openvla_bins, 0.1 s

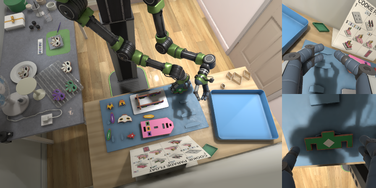R 300 -45 1230, 4 51 86, -97 22 -8, 121, tips 0 -70 146, 12 68 147, -12 68 147. L 382 26 1025, 6 99 14, -90 11 -43, 20, tips 0 19 145, 12 -18 147, -12 -18 147. Base. Camera 1172, -1 -39 -92

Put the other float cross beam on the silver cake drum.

128 130 131 128 128 128 245 128 128 128 128 128 128 128 128 128 128 128 128 128 128 128 41 128 128 128 128 128 128 128 128 128 128 128 128
